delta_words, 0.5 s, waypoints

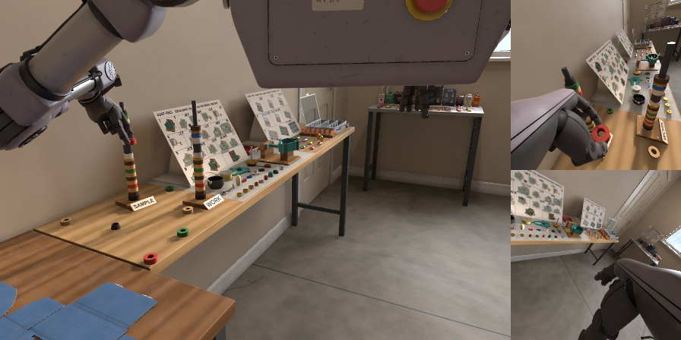R 409 140 934, 0 100 0, 0 0 100, 96, tips 15 -12 123, 26 105 124, 5 106 125, -16 106 122, -40 102 103. L -363 212 993, 37 93 3, 20 -4 -98, 15, tips 14 -26 124, 22 -66 125, 5 -45 63, -12 -43 56, -28 -40 51. Base. Camera 445, -1 30 95, 100 2 0

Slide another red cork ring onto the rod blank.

L right 100 up 102 away 53 cw 1 close 14t502493498i499508498m500500500r500500500l500500500 B500500500
